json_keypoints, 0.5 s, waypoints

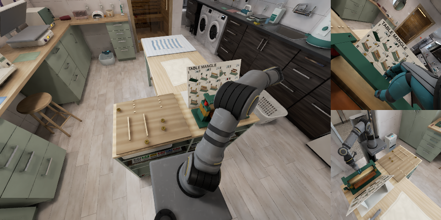R 403 -358 213, -1 0 -100, 100 0 -1, 30, tips 14 17 105, 18 60 105, 4 60 105. Base. Head -13 52. Camera 13 140 685, 60 -14 -79, -23 -97 0
{"arm": {"points": [404.8, -358.1, 333.1, 378.4, -357.6, 213.4, 428.6, -357.4, 212.8], "thumb": [13.8, 17.1, 104.6], "index": [18.4, 59.7, 105.4], "middle": [4.0, 60.2, 104.8]}, "base": [0.0, 0.0, 0.000], "head": [-0.229, 0.906]}

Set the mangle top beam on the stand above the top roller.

{"arm": {"points": [404.2, -358.1, 330.3, 385.1, -357.6, 210.5, 420.4, -357.4, 210.1], "thumb": [16.5, 45.3, 95.5], "index": [17.3, 41.1, 99.5], "middle": [4.1, 50.8, 101.8]}, "head": [-0.230, 0.906]}
